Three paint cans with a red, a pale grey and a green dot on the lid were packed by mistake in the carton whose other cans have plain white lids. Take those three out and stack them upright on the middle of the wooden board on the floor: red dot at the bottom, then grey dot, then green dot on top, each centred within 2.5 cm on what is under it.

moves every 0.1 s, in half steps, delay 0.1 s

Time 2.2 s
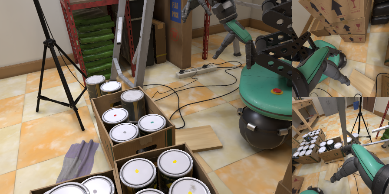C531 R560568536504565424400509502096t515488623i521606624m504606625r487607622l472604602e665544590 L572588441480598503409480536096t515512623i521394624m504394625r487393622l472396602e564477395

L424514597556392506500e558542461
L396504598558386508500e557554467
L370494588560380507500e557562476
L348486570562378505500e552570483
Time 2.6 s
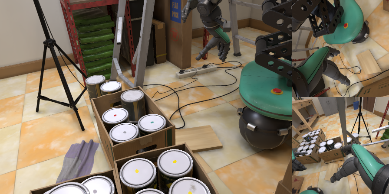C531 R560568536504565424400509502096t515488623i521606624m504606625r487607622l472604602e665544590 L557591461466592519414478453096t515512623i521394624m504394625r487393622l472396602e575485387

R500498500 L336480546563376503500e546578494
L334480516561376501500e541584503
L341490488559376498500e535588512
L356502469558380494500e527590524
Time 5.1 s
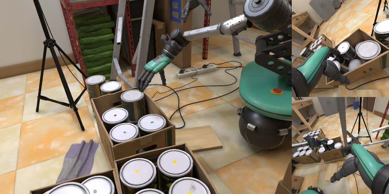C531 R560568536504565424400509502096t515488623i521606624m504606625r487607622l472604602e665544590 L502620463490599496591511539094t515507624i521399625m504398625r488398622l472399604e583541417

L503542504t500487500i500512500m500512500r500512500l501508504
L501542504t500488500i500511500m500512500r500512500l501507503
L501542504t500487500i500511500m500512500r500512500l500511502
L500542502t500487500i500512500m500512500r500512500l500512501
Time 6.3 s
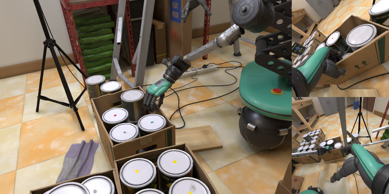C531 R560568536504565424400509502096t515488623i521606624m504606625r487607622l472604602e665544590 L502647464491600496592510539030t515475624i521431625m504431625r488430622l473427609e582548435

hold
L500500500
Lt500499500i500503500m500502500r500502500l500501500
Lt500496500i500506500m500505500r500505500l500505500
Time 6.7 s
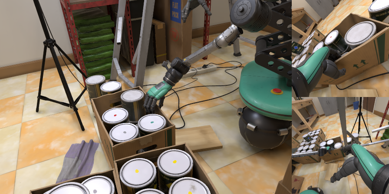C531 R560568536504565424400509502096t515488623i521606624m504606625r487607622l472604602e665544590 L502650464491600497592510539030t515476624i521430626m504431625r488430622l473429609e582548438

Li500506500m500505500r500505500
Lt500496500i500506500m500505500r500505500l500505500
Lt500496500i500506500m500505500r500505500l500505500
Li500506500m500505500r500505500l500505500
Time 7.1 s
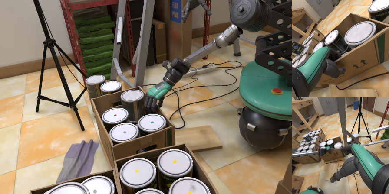C531 R560568536504565424400509502096t515488623i521606624m504606625r487607622l472604602e665544590 L502650464491600497592510539019t515471624i521438626m504437625r488436622l473434609e582548438

Lt500497501i500506500m500505500r500505500l500506500
Lt500496501i500506500m500505500r500505500l500506500
Lt500495500i500507500m500505500r500505500l500506500
Lt500493500i500503500m500505500r500505500l500506500
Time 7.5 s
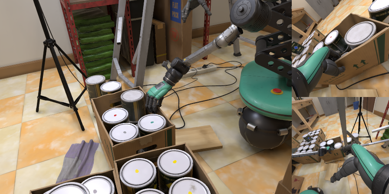C531 R560568536504565424400509502096t515488623i521606624m504606625r487607622l472604602e665544590 L502649464491600496591510539008t515467625i521444626m504443626r488443622l473442610e582548438

Lt500493500i500502499m500506500r500505500l500505500
Lt500494500i500501499m500501500r500501500l500501499
Lt501486495i499511496m500503498r500503499l501502499
Lt503471486i498519492m500507495r501505498l501503499
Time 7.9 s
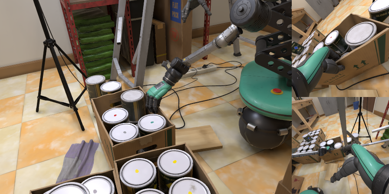C531 R560568536504565424400509502096t515488623i521606624m504606625r487607622l472604602e665544590 L502649464491600496592510539003t515464626i521447626m504446626r487446622l472445609e581548438

Lt506459476i497527487m501512493r501507497l501502499
Lt506459476l500502499
Li496525488m501509495
hold
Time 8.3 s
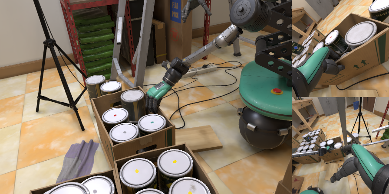C531 R560568536504565424400509502096t515488623i521606624m504606625r487607622l472604602e665544590 L502649464491600497592510539000t515462625i522448626m505447625r487447622l472446609e581548438

L509498504
L516496507e504500489
L522494508
L526494511
L529492513
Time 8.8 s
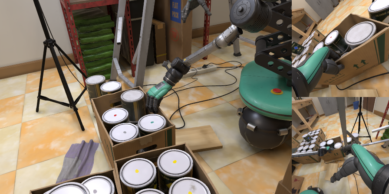C531 R560568536504565424400509502096t515488623i521606624m504606625r487607622l472604602e665545590 L502649464490599496592510539000t516460624i521446627m505445626r487445622l472444609e581548436

L531492513t505464479i497530486m500513493
R502498500 L531492515
R504498499 L533492516
L535492516500498500500
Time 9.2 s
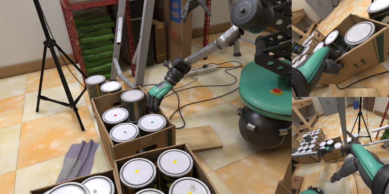C531 R560568536504565424400509502096t515488623i521606624m504606625r487607622l472604602e665544590 L504649465490599496592510538000t516457623i522443628m503442627r487442624l472441610e582548435

L533492516
L531492517
L532492519
L536492520
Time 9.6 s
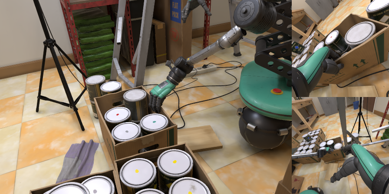C531 R560568536504565424400509502096t515488623i521606624m504606625r487607622l472604602e665544590 L506649465490599496592511538000t516457623i522443628m503442627r487442624l472441610e584548434

L541492523
L541492523
L541492523
L541492523
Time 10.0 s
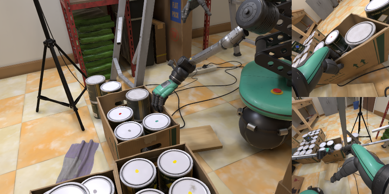C531 R560568536504565424400509502096t515488623i521606624m504606625r487607622l472604602e665544590 L509649466490599496592511538000t515457623i522443627m503442627r487442624l472441610e585549433

L541492525
L541492525
L541492527
L541492527
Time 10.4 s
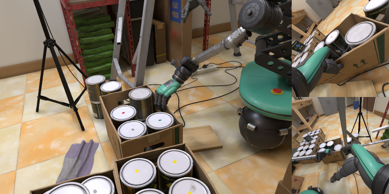C531 R560568536504565424400509502096t515488623i521606624m504606625r487607622l472604602e665544590 L512649467490599496592511538000t515457623i522443627m503442627r487441624l472440610e587549432

L543492527
L543492527
L544492529
L544492529
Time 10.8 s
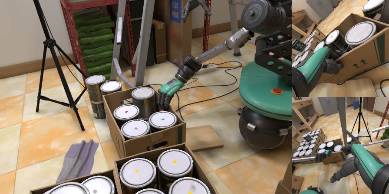C531 R560568536504565424400509502096t515488623i521606624m504606625r487607622l472604602e665544590 L516649469490599496592511538000t515457623i522443628m503442627r487441624l471440610e589549432

L544492529
L544492529
L544492529
L544492529
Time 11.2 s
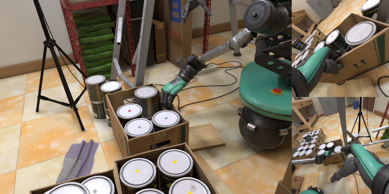C531 R560568536504565424400509502096t515488623i521606624m504606625r487607622l472604602e665544590 L519649470490599496592511538000t515456623i522443628m503442627r487441624l471440611e591550431

L544492529
L533494525
L517496517
L504498511
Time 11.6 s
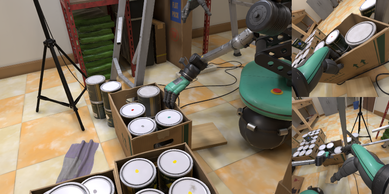C531 R560568536504565424400509502096t515488623i521606624m504606625r487607622l472604602e665544590 L522649471490599496592511538000t515456623i522443627m503442627r487441624l471440611e593550431

L496500509
R500498500 L496500509
Li497528487m502513494r501508497l502505499
L499500508
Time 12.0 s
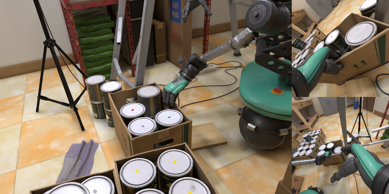C531 R560568536504565424400509502096t515488623i521606624m504606625r487607622l472604602e665544590 L521649471491599496592510538000t514459623i521446627m503444626r487444623l471442610e592550432

hold
Lt505468483i498523490m500510495r501506497l501504499
Lt502485495i499510497m499504498r501503499l500501500
Lt501500500i500499500m500499500r500499500l500499500
Lt500501500i501499500m500499500r500499500l500499500
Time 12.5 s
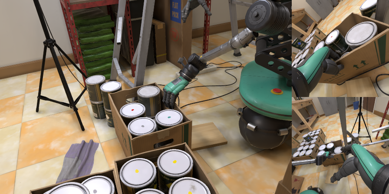C531 R560568536504565424400509502096t515488623i521606624m504606625r487607622l472604602e665545590 L521649471491599496592510538000t514460624i521446627m504445626r487444623l471442610e592550432

Lt501501500i500498501m501498500r500498500l501498500
Lt501501499i500494501m500497500r500497500l501497500
Lt501503500i500494500m500495500r500495500l501495499
Lt501509500i500488498m500491499r500492499l500492499
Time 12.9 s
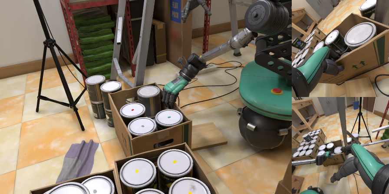C531 R560568536504565424400509502096t515488623i521606624m504606625r487607622l472604602e665545590 L521649472491599496592510539005t514463624i521443627m505442626r487441623l472440610e592550433

Lt501514500i500487498m500488499r501492499l501493499
Lt500516501i500486499m500487500r501491499l500487500
Lt500510500i500492500m499492500r500490499
hold
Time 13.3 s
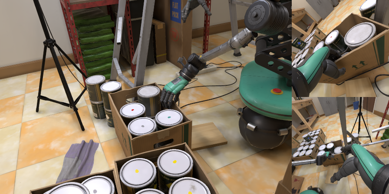C531 R560568536504565424400509502096t515488623i521606624m504606625r487607622l472604602e665545590 L521649472490599496592510539032t515476624i521429626m505429625r488432622l473430609e592550433

Lr500496500
hold
hold
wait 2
L502480502e497494482
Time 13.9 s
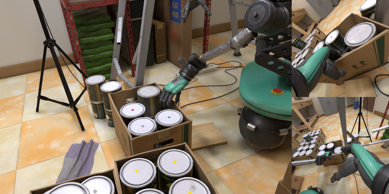C531 R560568536504565424400509502096t515488623i521606624m504606625r487607622l472604602e665545590 L521649472490599496592510539040t515481624i521426626m504426625r487425622l472423610e592550433

L502456502
L500442500
L500442498
L500442500
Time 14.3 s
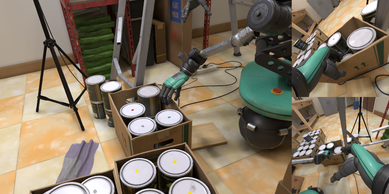C531 R560568536504565424400509502096t515488623i521606624m504606625r487607622l472604602e665544590 L521642472490599496591510539040t515481624i521426626m504426625r487425622l472423610e592549427

L500444500
L500460500
L500484500
hold
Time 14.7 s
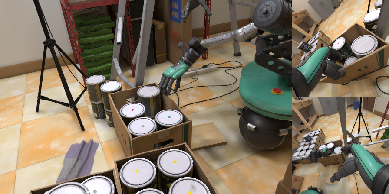C531 R560568536504565424400509502096t515488623i521606624m504606625r487607622l472604602e665544590 L521631472490599496592510539040t515481624i521425626m504426625r487425622l472423610e593547421

hold
hold
Lt500504501i500494500m500498500
Lt500520501i500476497m500485499r500493500l500497499
Lt500539495i500461491m500469496r500478498l499485497
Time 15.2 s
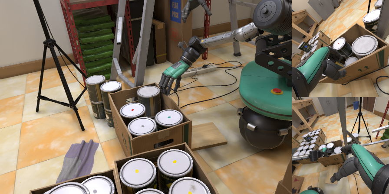C531 R560568536504565424400509502096t515488623i521606624m504606625r487607622l472604602e665545590 L521631472491599496592510539042t515481624i521424626m504425625r487425622l472423610e593547421

Lt499544487i500456484m500454487r500458490l498471491
Lt500535482m500460484r500458486l495460479
Lt499519487i500483490r500472488l499471481
Lt501507493i500493495m500490493r500486492l501485487
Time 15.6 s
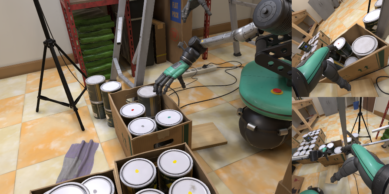C531 R560568536504565424400509502096t515488623i521606624m504606625r487607622l472604602e665545590 L521631472490599496592510539096t514528614i521377612m504380615r487385614l470393600e593547421

Lt501503497i500497497r500492495l501493492
L500498500t501501498i500500499m500499499r500496497
L498480498
L493460497t500499501i500502502m500501502r500502501l500501501e490486479
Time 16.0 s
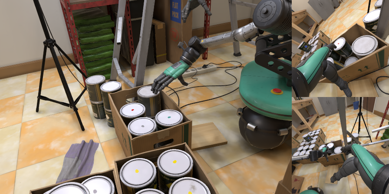C531 R560568536504565424400509502096t515488623i521606624m504606625r487607622l472604602e665545590 L521631472490599496592510539096t515536607i521371607m504370608r487370605l470376584e593547421

L476450492496508499500t500497503i500502501m500501501r500502502
L459450485493520495500t500499501i500500501r500501501
L450464481488528492500t500498501i500501501m500501501r500502502l501501501
L452480482486532492500t500491506i500505504m500504502r500503502l501502502
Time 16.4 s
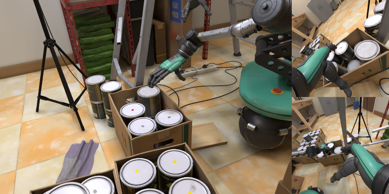C531 R560568536504565424400509502096t515488623i521606624m504606625r487607622l472604602e665544590 L516622470492599494594510533096t515534608i521372608m504371609r487371606l470377586e589543416

L457492485487534494500t500498503i500503503m500503503l501501502
L459498485487536494500t500495504i500504503m500502501r500502502l501502503
L459500485485536495500t500504498i500500501m500500501r500500501l500499499
L459498485485534497500t500499500i500503501m500501500r500502502l501502502
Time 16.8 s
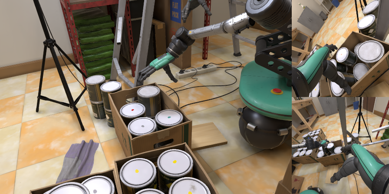C531 R560568536504565424400509502096t515488623i521606624m504606625r487607622l472604602e665544590 L507620466494599486599507508096t515530612i521376612m504374612r487374608l470378588e582538413

L461498485486534499500t500490505i500508504m500504502
L461500485484534499500t500498502i500502501m500503503r500502502l500502502
L461500487484534501500t500498501i500501501m501500500
L461498487484536501500t500507497i500497499m500499501r500501501
